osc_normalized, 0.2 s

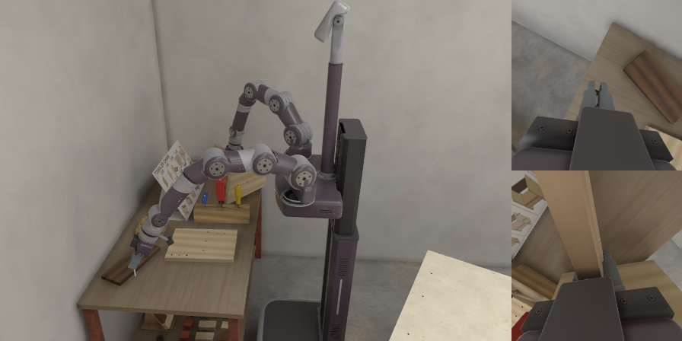R 411 -458 927, 17 -11 -98, -62 -78 -2, 22. L 656 391 936, 48 16 -86, 30 -95 -1, 8. Base. Camera 108 1508 1908, 8 -89 -45, -100 -9 0

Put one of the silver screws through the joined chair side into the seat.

[0.004, -0.032, -0.079, 0.117, 0.134, -0.062, 1.00, 0.000, 0.000, 0.000, 0.000, 0.000, 0.000, 1.00, 0.000, 0.000, 0.000]
